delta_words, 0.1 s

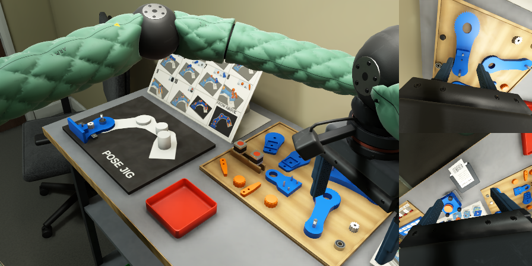R 197 364 324, 0 100 0, -42 0 91, 110. L 390 575 691, -1 100 0, -70 -1 -71, 56. Base. Camera 663, 0 58 81, 100 -1 0

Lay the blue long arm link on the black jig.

R right 0 L right 13 down 19 near 3 ccw 2 B500500500
